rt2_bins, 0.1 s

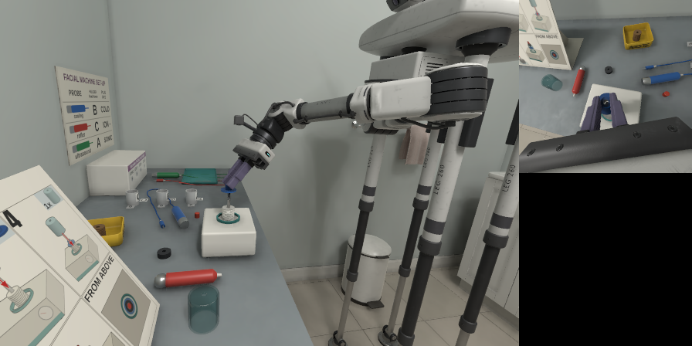R 722 101 171, 64 23 -74, 34 -94 0, 17. Base. Camera 791 715 367, -22 -94 -26, -98 21 5

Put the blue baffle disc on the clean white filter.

0 128 128 126 128 128 128 255 128 128 128
